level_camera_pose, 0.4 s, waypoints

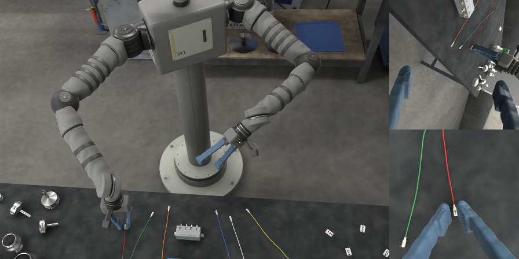R -381 1412 598, 0 99 -15, -100 0 -2, 10. L -46 1295 786, -73 55 -41, -45 -84 -32, 124. Camera 1442, -6 81 59, 100 8 0
R405853399500599485400500498010 L488824447427555459455416468124

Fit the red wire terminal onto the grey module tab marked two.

R405856400500599485400500498008
